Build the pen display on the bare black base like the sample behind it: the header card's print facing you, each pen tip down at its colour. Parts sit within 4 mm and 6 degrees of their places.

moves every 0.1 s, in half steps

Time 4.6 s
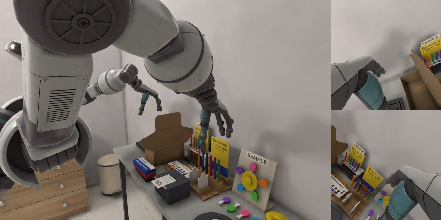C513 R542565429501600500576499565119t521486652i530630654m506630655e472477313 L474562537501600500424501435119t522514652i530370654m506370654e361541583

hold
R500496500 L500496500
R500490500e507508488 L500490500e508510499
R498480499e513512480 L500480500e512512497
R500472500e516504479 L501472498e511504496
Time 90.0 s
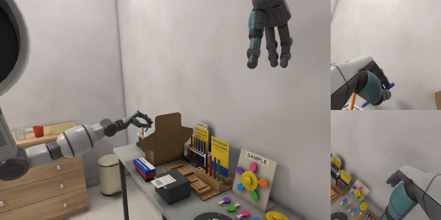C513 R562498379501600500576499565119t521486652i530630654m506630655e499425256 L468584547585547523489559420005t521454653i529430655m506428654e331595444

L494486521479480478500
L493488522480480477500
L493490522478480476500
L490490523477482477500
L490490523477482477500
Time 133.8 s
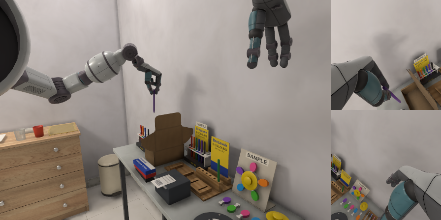C513 R562498379501600501576499565119t521486652i530630654m506630655e499426256 L479534536503600500414502450000t521456653i524431655m509445579e350526515

L447572565501500498500
L448574563
L449574562
L453572557
L462560546
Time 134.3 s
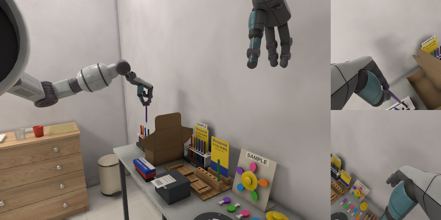C513 R562497379501600501576499565119t521486652i530630654m506630655e499426256 L466554553503600501413503450000t521456653i524431655m509445579e334530512

L473542532
L485524519
L494510508
L499502502
hold
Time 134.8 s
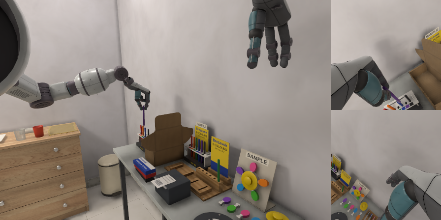C513 R562498379501600500576499565119t521486652i530630654m506630655e499425256 L462560558503600501414503450000t521456653i524431655m509445579e330531511

hold
L505518504500500497500
L511538509499500494500
L511558509498500493500e501518493
L511566506
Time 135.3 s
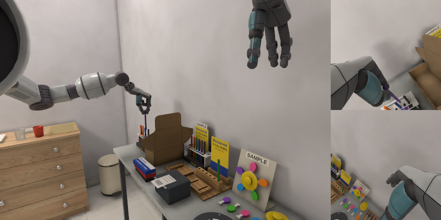C513 R562498379501600500576499565119t521486652i530630654m506630655e499425256 L464569559507600500414506450000t521456653i524431655m509445579e330534510

L505558504500500497500
L503542500
L500520500
hold
hold
hold
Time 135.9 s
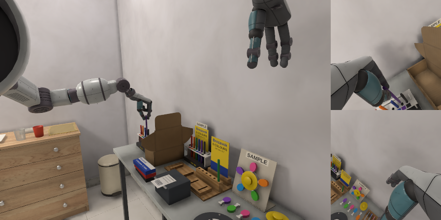C513 R562498379501600500576499565119t521486652i530630654m506630655e499425256 L464576559508600500414506450000t521456653i524431655m509445579e330537508

L498510499
L498516499
L498522499
L498526499
L498542499
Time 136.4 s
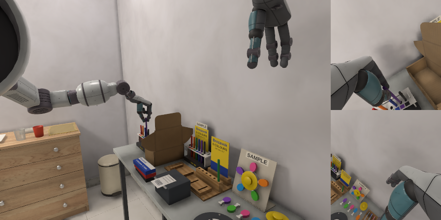C513 R562498379501600500576499565119t521486652i530630654m506630655e499425256 L464581559507600500414506450000t521456653i524431655m509445579e330539507

L500554500
L500558500t503487496m500499499
L500554500
L500544500
L500532500
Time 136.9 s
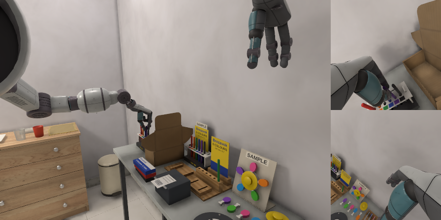C513 R562498379501600500576499565119t521486652i530630654m506630655e499425256 L464595559507600499414506450000t522456653i524431655m509444578e331544505

L498524499
L498518499
hold
L500504500
hold
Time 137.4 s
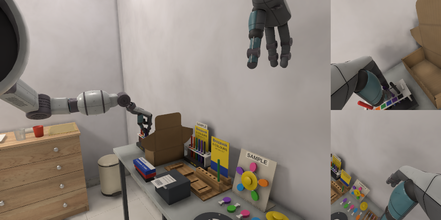C513 R562498379501600500576499565119t521486652i530630654m506630655e499425256 L464598559508600500414506450000t522456653i524431655m509444578e331545504

hold
Lt501494498i501507497
L500502500t500501500i500501500
Li500499500
L503496500
L503480500t500501500i500499500
L502460501i500499500
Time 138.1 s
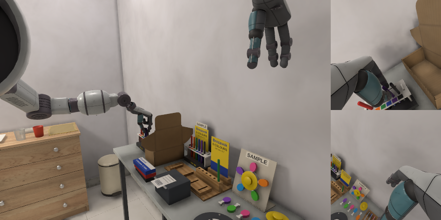C513 R562498379501600500576499565119t521486652i530630654m506630655e499425256 L464597559507600500414506450001t522458653i524429655m509444578e331545504

L500442500t500505500i499495500m500500501
L502430494t500508500i499490499m500500502
L513416480m500501509e502470517
L525408464t500503500i499495500m500501506
L537408450t500499500m500501508
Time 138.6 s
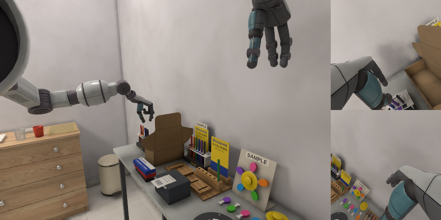C513 R562497379501600500576499565119t521486652i530630654m506630655e499425256 L467577555508600500414507450012t521465653i523419655m509445585e331538508

L545416439m500500506
L550424430t500499500m500500506
L552432427
L555440423
L557448417499500502500
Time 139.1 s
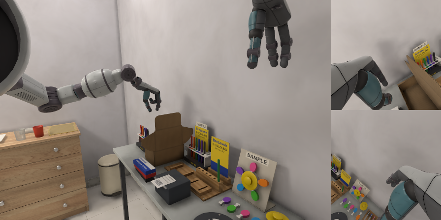C513 R562498379501600500576499565119t521486652i530630654m506630655e499425256 L480557536508600500414507450011t521464653i523419655m509446593e343537510

L559458414e570498501
L562468411500500503500
L563478407
L561490406
L563498407499502502500
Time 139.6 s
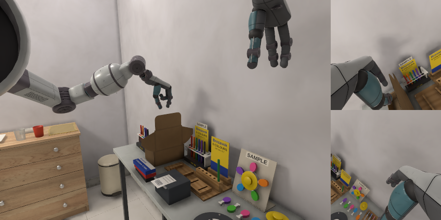C513 R562498379501600500576499565119t521486652i530630654m506630655e499425256 L496549512506600500414505449011t521464653i523419655m509446593e363539508

L563508407500502503500
L563514407500500503500e577512476
L563522407e575514472
L562528411e574518467
L563534412499500502500e574520461
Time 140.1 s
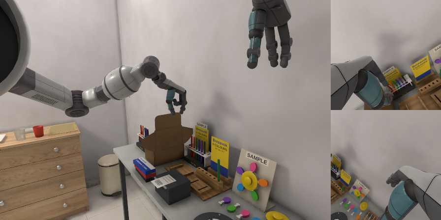C513 R562498379501600500576499565119t521486652i530630654m506630655e499425256 L513554487504600499414503450011t521464653i523419655m509446593e383543501

L564536415
L565538416502500501500
L564546418
L567546420
L567550423500500500500e564514451
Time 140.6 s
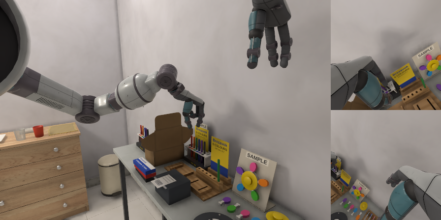C513 R562498379501600500576499565119t521486652i530630654m506630655e499425256 L530565465502600499414502449011t521464653i523419655m509446593e403549488

L567552428e562510450
L564558431500500500500e556514445
L562564434e551516441
L554574443500500500500e540520445
L544578456e530522452
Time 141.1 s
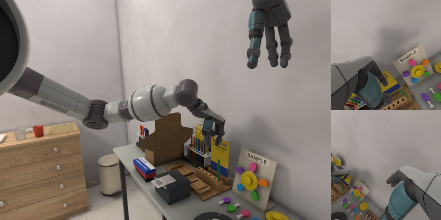C513 R562498379501600500576499565119t521486652i530630654m506630655e499425256 L547581447501600499414500449011t521464653i523419655m509446593e418552473

L524578476e510524467
L508568493
L500556503
L499544502
L499524502
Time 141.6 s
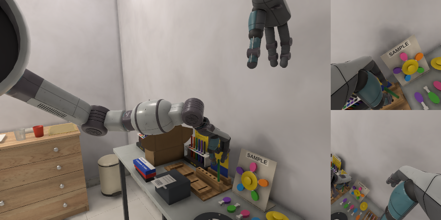C513 R562497379501600500576499565119t521486652i530630654m506630655e499425256 L551598444501600499414500449011t521464653i523419655m509446593e418557467

hold
L500500500
hold
hold
hold
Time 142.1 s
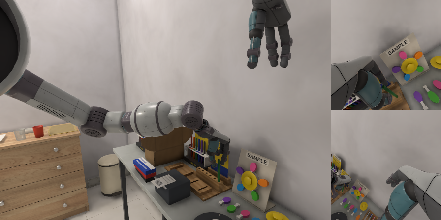C513 R562498379501600500576499565119t521486652i530630654m506630655e499425256 L551599444501600499414501449011t521464653i523419655m509446593e417558467

L500498503
hold
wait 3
L501500498
hold
hold
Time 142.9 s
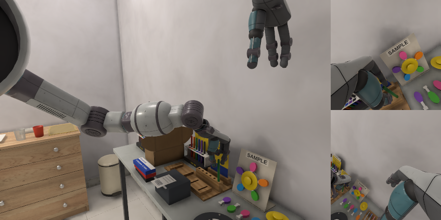C513 R562498379501600500576499565119t521486652i530630654m506630655e499425256 L551599444501600499414501449011t521464653i523419655m509446593e418558467

hold
Lt500498500i501504500
Lt500496500i501506500
Li501506500
Lt500497500i501506500
Lt500497500i501506500
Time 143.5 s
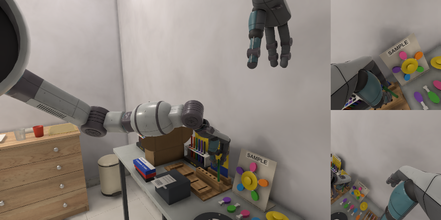C513 R562498379501600500576499565119t521486652i530630654m506630655e499425256 L551599444501600499414501449003t522460653i524427655m509446593e418558467

Lt500497500i501506500
Lt499497500i500506500
Lt500496500i500501499
L500500500t500498499i500505498
Lt501493497i502510496m500500497
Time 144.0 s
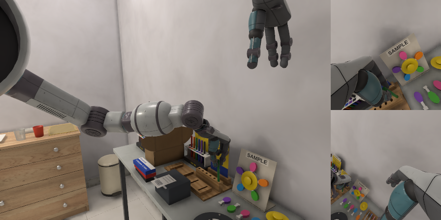C513 R562498379501600500576499565119t521486652i530630654m506630655e499425256 L551599444501600499414501449000t521458653i524431655m509446593e418558467

Lt502488496i503515495m500501496
Lm500500496
L500488500t501488497i502514495m500500496
L500468500m500500496
L500450500m500500496
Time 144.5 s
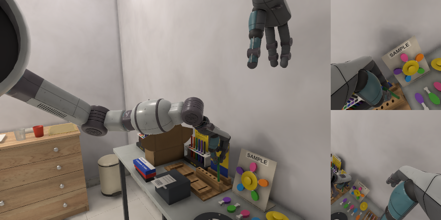C513 R562498379501600500576499565119t521486652i530630654m506630655e499425256 L551594444501600499414501449000t521457653i525432655m509446585e418557468

L500440500m500500496e512474514
L496432505
L490420513m500500496
L479418527
L468414544
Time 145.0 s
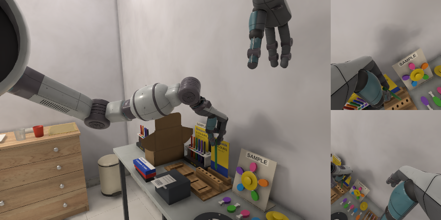C513 R562498379501600500576499565119t521486652i530630654m506630655e499425256 L548574448502600499414501449000t521457653i525432655m509446580e419551473

L459416556t502488496m500498498e477468553
L452422564e469468557
L450426567e464472553
L447428571e461472550
L446430569e459472549
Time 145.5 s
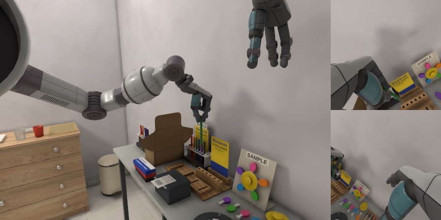C513 R562498379501600500576499565119t521486652i530630654m506630655e499426256 L535554465502600499414501449000t521457652i525432655m509444578e410543487

L446432569e458470548
L446432572
L445434574
L446436572
L445436574
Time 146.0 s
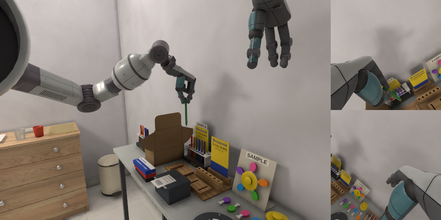C513 R562498379501600500576499565119t521486652i530630654m506630655e499426256 L520536484502600499414501450000t521457652i525432655m509444578e398536499

L444440575500500500500
L443446577
L439452579e443470537
L436458582e437470535
L435470586
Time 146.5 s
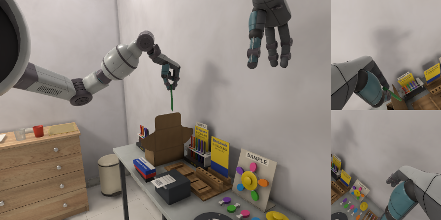C513 R562498379501600500576499565119t521486652i530630654m506630655e499426256 L503523506502600500414502450000t521457652i525432655m509444578e383528508

L435486586
L435504586
L435516586
L434530585
L436540582
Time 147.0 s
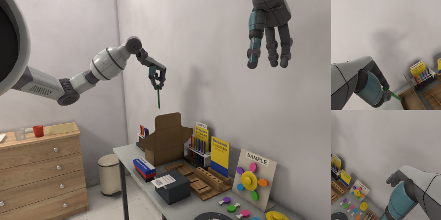C513 R562498379501600501576499565119t521486652i530630654m506630655e499425256 L485526529502600500414502450000t521457652i525432655m509444578e364528513

L439548579501500498500
L441554576
L444560575e427508499
L445564574
L445566571
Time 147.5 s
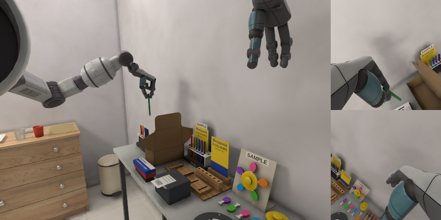C513 R562498379501600500576499565119t521486652i530630654m506630655e499426256 L470542549502600500414502450000t521457652i525432655m509444578e344531513

L446566569
L447566568
L451566563
L459554552
L472538539
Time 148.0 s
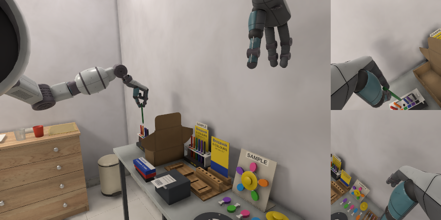C513 R562498379501600500576499565119t521486652i530630654m506630655e499426256 L457558565503600500414502450000t521457652i525432655m509444578e332533510

L483522522
L494510508
L500502500
hold
hold
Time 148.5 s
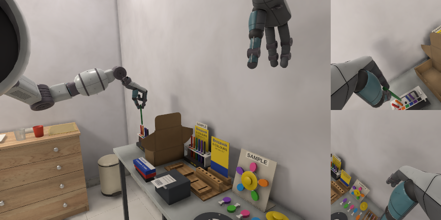C513 R562498379501600500576499565119t521486652i530630654m506630655e499425256 L456560567503600500414502450000t521457652i525432655m509444578e330534510

L500500500
L502502501t503487496i502513495
L506518502502500501500
L512536504
L514558505500502503500
L511568509
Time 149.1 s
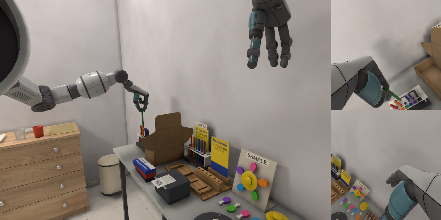C513 R562498379501600500576499565119t521486652i530630654m506630655e499425256 L458567568501600501413502450000t522457652i525432655m509444578e333536509

L506564505502500501500
L502548501
L500534500
L498530499
L498532499
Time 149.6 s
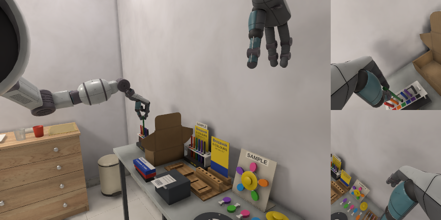C513 R562497379501600500576499565119t521486652i530630654m506630655e499425256 L459580569501600501413501450000t522457652i525432655m509444578e333541507

L500536500
L502548501
L501560498e501514493
L500556497
L499542502
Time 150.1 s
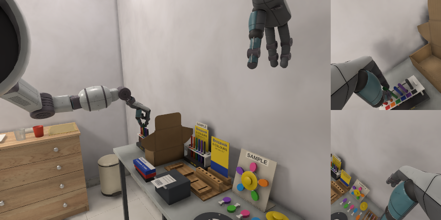C513 R562498379501600500576499565119t521486652i530630654m506630655e499426256 L459593569501600501413501450000t522457652i525432655m509444578e333544505

L500532500
L498528499
L498518499
L500506500
hold
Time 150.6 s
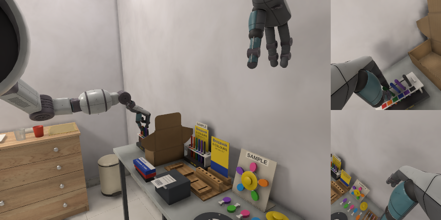C513 R562498379501600500576499565119t521486652i530630654m506630655e499425256 L459598569501600501413501450000t522457652i525432655m509444578e334546504

hold
Lt501494498i501507498
L500500500t500501500i500501500
L500498500i500499500
L500496500
L502488501t501500500i500499500
L500476503t500501500i500499500
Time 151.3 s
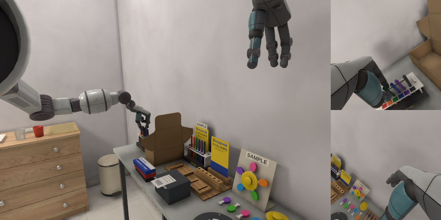C513 R562498379501600500576499565119t521486652i530630654m506630655e499426256 L459597569501600501413501450001t522458653i525430655m509444578e334546504

L499462502t500505500i499495499m500500501
L500456500t500509500i499489499m500501506
L500460500t500506501i499491500m500502509
L500472500m500503507
L500486500t499499500m500501505
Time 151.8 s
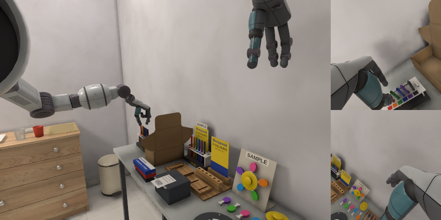C513 R562498379501600500576499565119t521486652i530630654m506630655e499425256 L459588569501600501413502450013t522466653i524420655m509446587e333543506

Lm500501504
Lm500500503
Lt500499500m500500503
hold
Lm499499502
L500502500
Lm500499501
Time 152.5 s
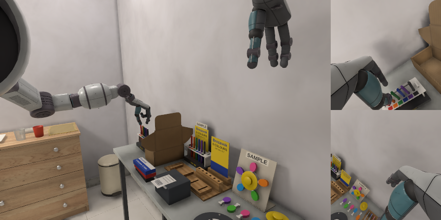C513 R562498379501600500576499565119t521486652i530630654m506630655e499425256 L459587569501600501413501450011t521464653i524420655m508446593e333543506

hold
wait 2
Lt500505502i499492502m500500505
Lt500520503i500479503m499498523
Lt500533502i501467501m497473550
Lt501537498i505462497m497433552
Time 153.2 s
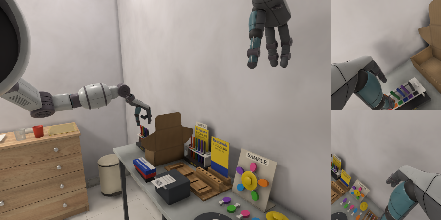C513 R562498379501600500576499565119t521486652i530630654m506630655e499425256 L459587569501600501413501450044t521484656i523397658m507441623e333543506

Lt500530495i507473496m499437532
Lt500517496m500460508
Li502496499m500481500
hold
hold
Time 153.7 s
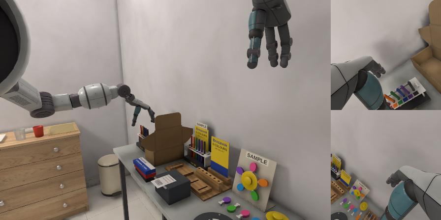C513 R562498379501600500576499565119t521486652i530630654m506630655e499425256 L459587569501600501413501450119t521514652i530371654m506371655e333543506

hold
L511488489t500494502i500502501m500502500
L526474477t500490502i500505501m500505500
L542458462t500488501i500508501m500508500
L552446452t500489500i500509500m500510500
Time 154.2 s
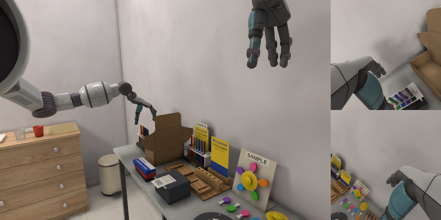C513 R562497379501600500576499565119t521486652i530630654m506630655e499425256 L463582564501600501413502450107t521504654i530377655m506375655e336543506

L561438444t500491500i500509500m500510500
L564438441t500491500i500509500m500511500
L564440441t500490500i500510500m500511500
L565440439t500490500i500511500m500511500
L565440439t500491500i500511500m500510500e560488504
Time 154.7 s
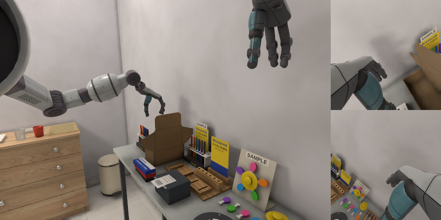C513 R562498379501600500576499565119t521486652i530630654m506630655e499425256 L480566549501600501413501450075t521488654i530393655m506393655e350542507

L568444436t500491500i500510500m500510500e563486504
L569448434t500492500i500510500m500510500
L568456432t500492500i500510500m500511500
L570460430t500491500i500511500m500511500
L571466428498500499500t500491500i500511500m500511500
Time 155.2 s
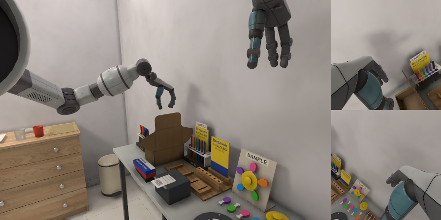C513 R562498379501600500576499565119t521486652i530630654m506630655e499425256 L499553531501600501413501450045t521475654i529410655m506410655e368539507

L572478424t500490500i500506500m500505500
L573486423t500496500i500506500m500505500
L574494421t500495500m500504500
L573504420t500497499i500503499m500502499e571500474
L570514420t500492498i500506498m500503499e568502472
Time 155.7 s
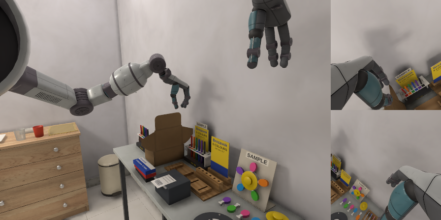C513 R562498379501600500576499565119t521486652i530630654m506630655e499425256 L518550510501600500413501450026t522466654i529420655m506419654e389540501

L569518422t500499500i501500500m500501500
L567524420i500498501
L569526422
L567528420i500499500
L566530422500498500500e560506456
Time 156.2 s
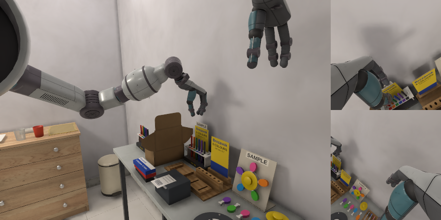C513 R562498379501600500576499565119t521486652i530630654m506630655e499425256 L537556489501600500413501450024t521464653i530420655m506420654e406542490

L566532422e558504454
L566534425e557506450
L563544425e551510448
L556552432e544512450
L541560451
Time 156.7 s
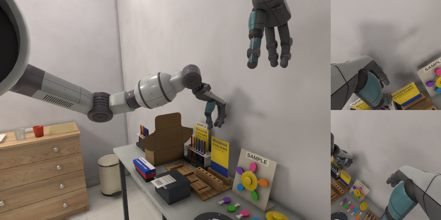C513 R562498379501600500576499565119t521486652i530630654m506630655e499425256 L554567469500600500414500449024t521464653i530420654m506420654e422544477

L524566473
L509566489
L500562497
L499552502
L500540500
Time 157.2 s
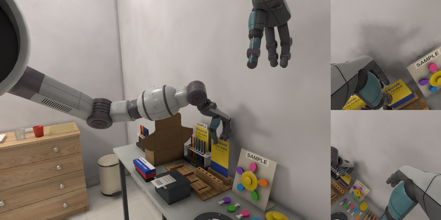C513 R562497379501600500576499565119t521486652i530630654m506630655e499425256 L557583465501600500414500449024t521464653i530420654m506420654e422550471

L501524498
hold
hold
hold
Lt500497500i500501500m500502500
Lt500494500i500505500m500505500
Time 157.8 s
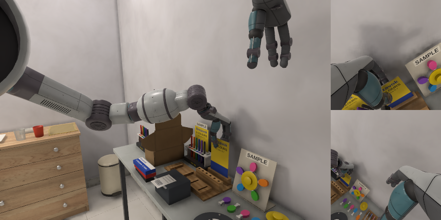C513 R562498379501600500576499565119t521486652i530630654m506630655e499425256 L557586465501600500414501449022t522463654i530420655m506421654e421551470

Lt500494500
Lt500495500i500505500m500505500
Lt500495500i500505500m500505500
Lt500495500i500505500m500505500
Lt500495500i500505500m500505500
